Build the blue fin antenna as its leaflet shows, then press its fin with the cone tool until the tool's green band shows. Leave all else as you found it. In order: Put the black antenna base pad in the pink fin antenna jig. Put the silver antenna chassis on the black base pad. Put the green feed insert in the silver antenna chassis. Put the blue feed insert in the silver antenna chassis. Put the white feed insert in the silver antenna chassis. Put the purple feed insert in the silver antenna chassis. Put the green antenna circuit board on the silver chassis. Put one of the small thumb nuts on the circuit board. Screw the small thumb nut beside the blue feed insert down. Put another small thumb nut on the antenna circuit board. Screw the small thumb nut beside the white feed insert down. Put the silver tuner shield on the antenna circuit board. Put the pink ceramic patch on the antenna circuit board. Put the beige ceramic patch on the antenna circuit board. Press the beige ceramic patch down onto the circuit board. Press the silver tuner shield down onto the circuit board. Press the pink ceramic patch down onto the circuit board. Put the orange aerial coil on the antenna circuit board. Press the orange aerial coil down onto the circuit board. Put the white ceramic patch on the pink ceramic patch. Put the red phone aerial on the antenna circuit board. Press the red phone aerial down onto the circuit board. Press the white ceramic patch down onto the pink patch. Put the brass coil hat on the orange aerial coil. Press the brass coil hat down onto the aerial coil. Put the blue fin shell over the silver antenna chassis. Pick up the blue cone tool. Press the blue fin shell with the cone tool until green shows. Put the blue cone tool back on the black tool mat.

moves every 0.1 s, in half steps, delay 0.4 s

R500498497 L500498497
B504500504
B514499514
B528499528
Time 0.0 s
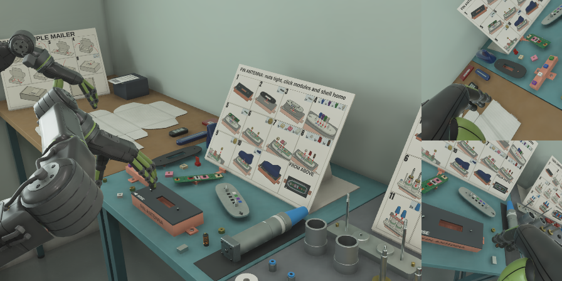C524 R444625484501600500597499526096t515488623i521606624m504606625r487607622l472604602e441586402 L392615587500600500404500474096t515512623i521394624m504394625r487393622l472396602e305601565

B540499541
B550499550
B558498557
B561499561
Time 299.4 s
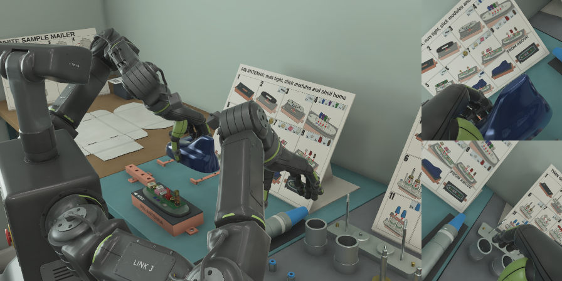C524 R521623456501600501577499563096t515488623i521606624m504606625r487607622l472604602e492609371 L474621514500600500423500436053t515490624i521422625m504423625r488424621l473413610e415570565

B482498515
hold
hold
hold
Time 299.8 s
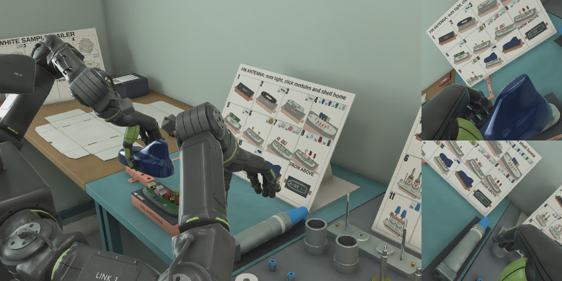C524 R503623457501600501569498572096t515488623i521606624m504606625r487607622l472604602e486609370 L449621508501600500431500428053t515490624i521422625m504423625r488424621l473412610e389570554

hold
hold
hold
Lt501479498i499512499m501507499
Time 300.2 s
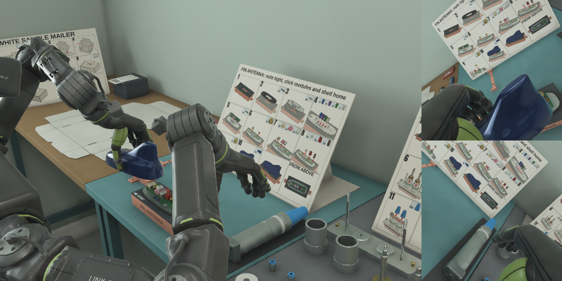C524 R503624458500600501568499573096t515488623i521606624m504606625r487607622l472604602e486609370 L448622509500600500432500427053t515490624i521422625m504423625r488424621l473412610e387571553

hold
hold
hold
L514508505500504500500
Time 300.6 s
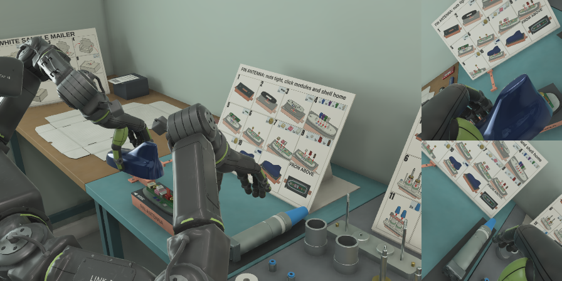C524 R502623457501600501568499573096t515488623i521606624m504606625r487607622l472604602e486609370 L447621508500600500432500427053t515490624i521422625m504423625r488424621l473412610e387570553

L530518510499510498500
L545530514499518498500
L555538517500524497500
L550542518499524496500
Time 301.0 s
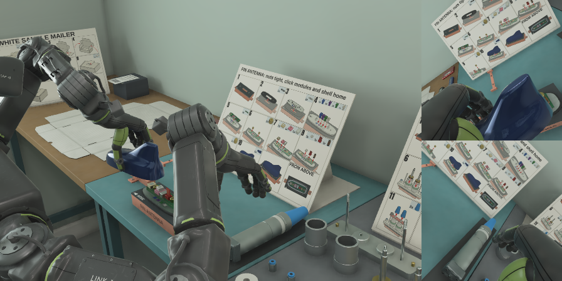C524 R502623457501600501568499573096t515488623i521606624m504606625r487607622l472604602e486609370 L448622508500600500432500427053t515490624i520423626m504423626r488424621l473412609e387571553

L539544513499518496500
L520552507499510498500
L507556502
L498550501e511518505
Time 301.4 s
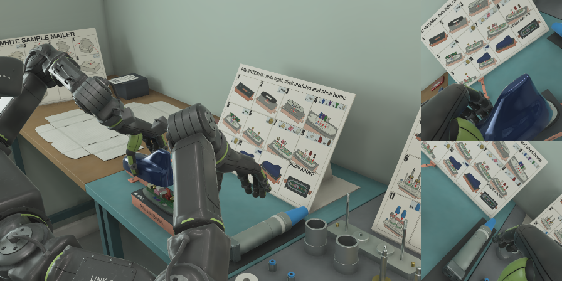C524 R502623457501600501568499573096t515488623i521606624m504606625r487607622l472604602e486609370 L458629511501600500422501437053t515490624i520423626m504423626r488424621l473412609e391579557

L497538500e507510502
L496520501
hold
hold
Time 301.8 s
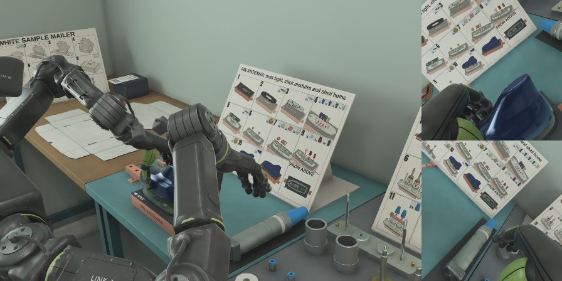C524 R502623457501600501568499573096t515488623i521606624m504606625r487607622l472604602e486609370 L463641513502600499418501443053t515490624i520423626m504423626r488424621l473411609e394585559

hold
hold
L498500501500500497500
L500504500
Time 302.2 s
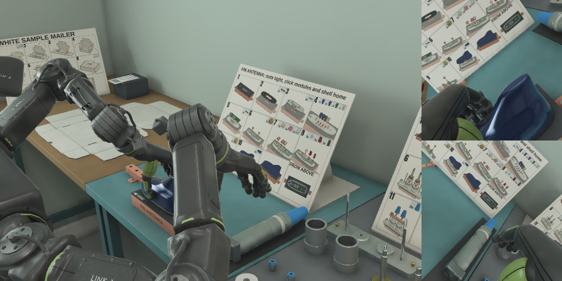C524 R502623457501600501568499573096t515488623i521606624m504606625r487607622l472604602e486609370 L462645513502600499418501442053t515490624i520423626m504423626r488424621l473411609e395586559

L498506501
L498506501
hold
L497500500
L497500500
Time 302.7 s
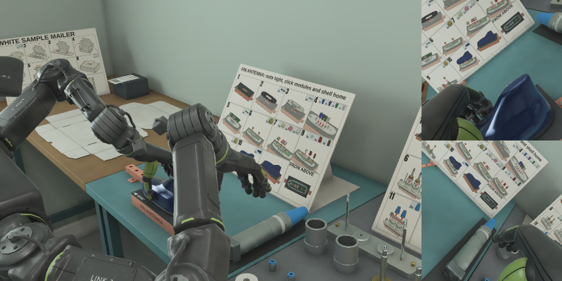C524 R502623457501600501568499573096t515488623i521606624m504606625r487607622l472604602e486609370 L463646513503600499418502442053t515490624i520423626m504423626r488424621l473411609e395586560

L497502500
L497504500
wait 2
L497494500
L497486500
L498486501
hold
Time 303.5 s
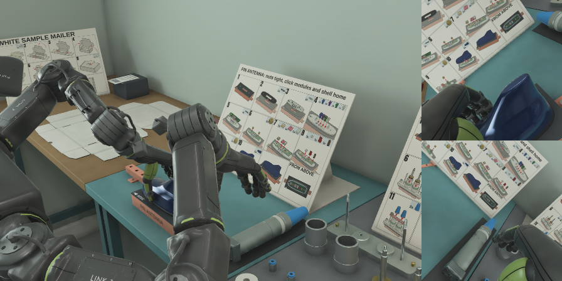C524 R502623457501600501568499573096t515488623i521606624m504606625r487607622l472604602e486609370 L463646513503600499418502442053t515490624i520423626m504423626r488424621l473411609e395587560

hold
hold
L496500501499502498500
L496504501
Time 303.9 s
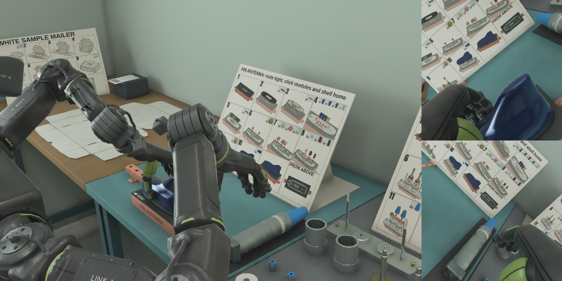C524 R502623457501600501568499573096t515488623i521606624m504606625r487607622l472604602e486609370 L463645513503600499418502443053t515490624i520423626m504423626r488424621l473411609e395586560

L497506502
L498506501
L497502500
L496500498
L497500500
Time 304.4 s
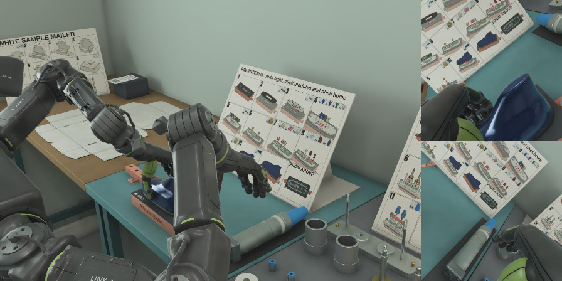C524 R502623457501600501568499573096t515488623i521606624m504606625r487607622l472604602e486609370 L462645513503600499418502443053t515490624i520423626m504423626r488424621l473411609e394587560

L498500501
L498502501
hold
L497500500
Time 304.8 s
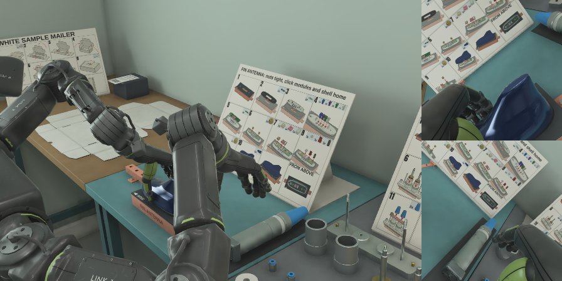C524 R502623457501600501568499573096t515488623i521606624m504606625r487607622l472604602e486609370 L462646513503600499418502443053t515490624i520423626m504423626r488424621l473411609e395587560

hold
hold
L498504501t501468494i500517496m500509497r500503500l500499500
L498510501t501463492i500520495m500511497r500504500
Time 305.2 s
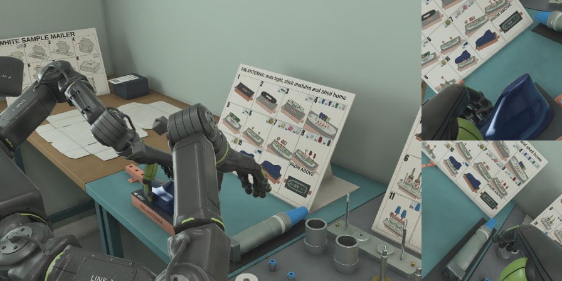C524 R502623457501600501568499573096t515488623i521606624m504606625r487607622l472604602e486609370 L462647513503600499418502443053t515490624i520423626m504423626r488424621l473411609e395587560

L496516501t502461491i500521495m500512497
L496522501l500501500
L498526501498500501500r501505500
L498530501
Lr500505499l500501500
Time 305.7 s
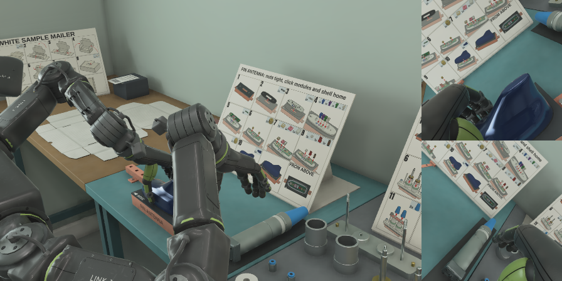C524 R502623457501600501568499573096t515488623i521606624m504606625r487607622l472604602e486609370 L463647513504600499418503443052t515490624i521423625m504423625r488424622l472411609e395588560

L496530501
hold
Lt503461491l500501500
L497526500
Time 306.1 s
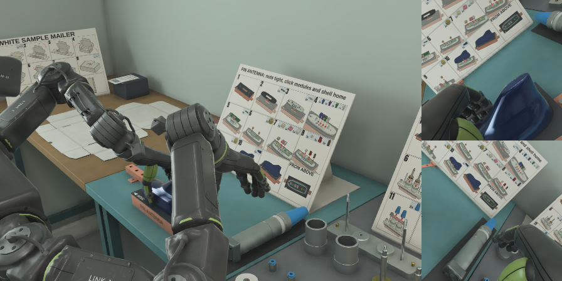C524 R502623457501600501568499573096t515488623i521606624m504606625r487607622l472604602e486609369 L463648513505600499418503443052t515490624i521423625m504424625r487425622l473413609e395589561

L498514501
L497502502
L497500500
L497502500l500501500
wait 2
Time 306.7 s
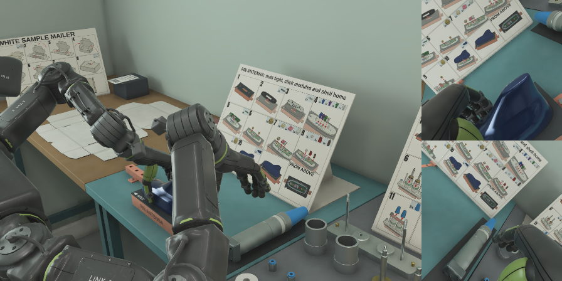C524 R502623457501600501568499573096t515488623i521606624m504606625r487607622l472604602e486609369 L463647513503600498418502443052t515490624i521423625m504424625r487425622l473414609e395588561

Lt502470495i500516497m500509498r500503499
Lt500490499i500505499m500503499r500501500
Lt500501500i500499500m500499500r500499500l500498500
Lt500503500i500497500m500497500r500497500l501499500
Lt500505500i500495500m500495500r500495500l501497500
Lt500503500i500493500m500492500r500491500
Lt500499500i500495500m500494500r500493500l499500500
Lt500497500i500498500m501497500r500496500l499500500
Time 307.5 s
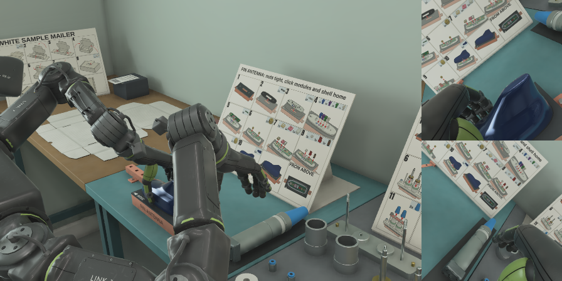C524 R502623457501600501568499573096t515488623i521606624m504606625r487607622l472604602e486609369 L463648513504600498418502443055t515492624i521422625m503422625r487424622l472414609e395588561

L498494501t500496500
L498474501l500501500e492482496
L498454501l500501500
L497444500
